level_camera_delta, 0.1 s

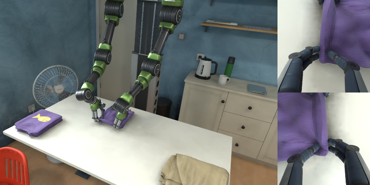R -209 775 1182, 29 96 -3, -42 10 -90, 22, tips 0 -20 146, 12 19 147, -12 19 147. L -80 776 1123, -21 96 20, 41 -10 91, 21, tips 0 20 146, 12 -18 147, -12 -18 146. Base. Camera 798, 3 42 91, 100 -7 0

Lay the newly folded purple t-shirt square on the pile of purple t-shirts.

R501501502499501500491t500505500i500495500m500495500 L501501502499500501491t500495500i500505500m500505500 B500500500
